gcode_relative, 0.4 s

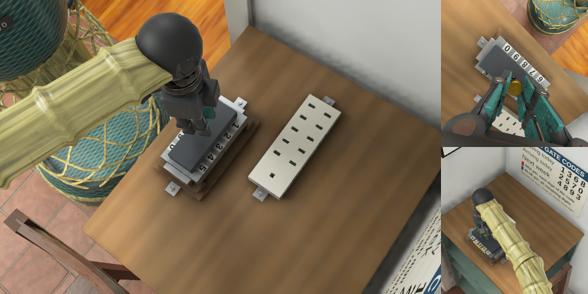R 614 178 123, 0 0 -100, -64 77 0, 22. Camera 954 64 858, -34 14 -93, 62 77 -11

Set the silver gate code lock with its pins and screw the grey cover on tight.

G91 G1 X0.4 Y-1.3 Z-2.3 A0.0 B0.0 C0.3 S11.6
